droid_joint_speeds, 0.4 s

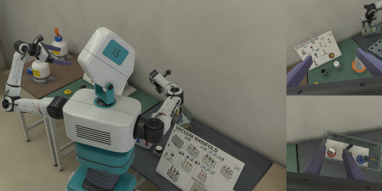R joints 87 8 -99 50 -117 78 90, 694 -175 154, 38 -34 -86, -67 -74 -1, 48. L joints 9 74 51 110 -74 92 -21, 410 414 506, 74 -43 -51, -59 -78 -20, 128. Torso joints 400. Base. Camera -985 -523 1416, 77 25 -59, 32 -95 2

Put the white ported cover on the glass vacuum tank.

[0.16, 0.94, -0.09, 1.28, 0.05, -0.05, -0.10, 0.63, 0.00, -0.01, 0.00, 0.00, 0.00, 0.00, 0.00, 0.00, 0.001, 0.000, 0.000, 0.000]
